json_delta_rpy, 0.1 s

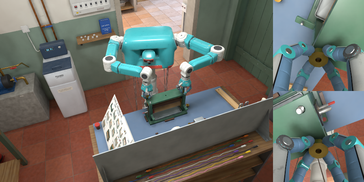R 476 -17 231, 0 -1 -100, -73 -68 1, 20, tips 0 -17 122, 17 0 122, 0 17 122, -17 0 122. L 436 257 230, 0 1 -100, 2 -100 -1, 20, tips 0 17 122, 17 0 122, 0 -17 122, -17 0 122. Base. Camera 1572 38 1292, -73 -9 -67, -4 100 -8

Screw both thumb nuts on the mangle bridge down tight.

{"right": {"position": {"x": 0.3, "y": -0.2, "z": 0.0}, "rotation": {"roll": 0.0, "pitch": 0.0, "yaw": -12.5}, "grip": 0.04}, "left": {"position": {"x": -0.1, "y": 0.3, "z": -0.3}, "rotation": {"roll": 0.0, "pitch": 0.0, "yaw": -12.7}, "grip": 0.04}}
